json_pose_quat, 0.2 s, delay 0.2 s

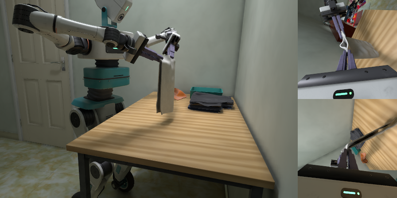R 466 -55 1103, 29 90 -31, -59 -9 -80, 6. L 465 53 1107, 44 -75 -49, -61 16 -78, 6. Base. Camera 997 -857 1120, -58 79 -22, 80 59 2
{"right": {"position": [0.466, -0.055, 1.103], "rotation": [0.581, -0.734, 0.343, 0.072], "gripper": 0.006}, "left": {"position": [0.465, 0.053, 1.107], "rotation": [0.018, -0.411, 0.761, -0.502], "gripper": 0.006}, "base": [0.000, 0.000, 0.000]}

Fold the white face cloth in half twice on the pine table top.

{"right": {"position": [0.464, -0.056, 1.101], "rotation": [0.581, -0.735, 0.342, 0.071], "gripper": 0.007}, "left": {"position": [0.463, 0.053, 1.104], "gripper": 0.005}}
